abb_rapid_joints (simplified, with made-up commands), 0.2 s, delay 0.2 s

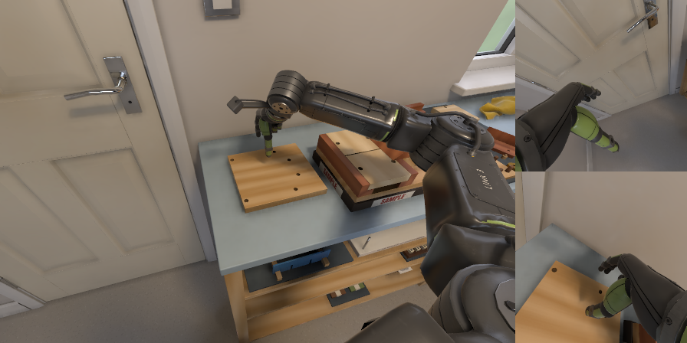R joints 81 56 -74 101 53 -78 60, 567 -297 72, 3 0 -100, 97 -26 3, 78, tips 15 -1 124, 24 91 126, 6 94 125, -10 40 66, -22 39 60. L joints 109 65 -73 102 83 -93 36, 480 328 268, 0 0 -100, -100 0 0, 96, tips 15 12 123, 21 -106 124, 4 -106 125, -13 -107 122, -28 -104 102. Torso joints 290. Base. Camera 96 -36 463, 65 -33 -69, -45 -89 0
T_ROB_R: MoveAbsJ [80.7,55.7,-74.2,100.6,53.3,-78.5,59.9], v10, fine, tool0;
T_ROB_R: g_MoveTo 78.5;
T_ROB_R: Set_thumb [15.3,-0.8,124.3];
T_ROB_R: Set_index [23.7,90.8,125.6];
T_ROB_R: Set_middle [6.1,94.5,125.3];
T_ROB_R: Set_ring [-10.0,40.1,66.2];
T_ROB_R: Set_little [-21.6,39.0,59.6];
T_ROB_L: MoveAbsJ [109.4,64.6,-72.5,101.8,82.9,-93.0,35.9], v10, fine, tool0;
T_ROB_L: g_MoveTo 96.0;
T_ROB_L: Set_thumb [15.1,12.0,123.1];
T_ROB_L: Set_index [21.1,-105.7,124.2];
T_ROB_L: Set_middle [4.0,-106.2,125.3];
T_ROB_L: Set_ring [-12.5,-106.9,121.5];
T_ROB_L: Set_little [-28.1,-104.4,102.2];
Set_torso [289.6];
Set_base [0.0,0.0,0.0];

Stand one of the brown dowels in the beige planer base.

T_ROB_R: MoveAbsJ [85.8,65.9,-73.3,107.7,55.3,-89.6,69.1], v300, fine, tool0;
T_ROB_R: g_MoveTo 42.5;
T_ROB_R: Set_thumb [15.2,18.9,124.3];
T_ROB_R: Set_index [23.8,72.7,125.6];
T_ROB_R: Set_middle [6.0,74.8,125.4];
T_ROB_R: Set_ring [-10.2,39.4,66.7];
T_ROB_R: Set_little [-20.8,39.1,59.1];
T_ROB_L: MoveAbsJ [109.4,64.6,-72.5,101.8,82.9,-93.0,35.8], v10, fine, tool0;
Set_base [-0.1,-0.1,0.0];
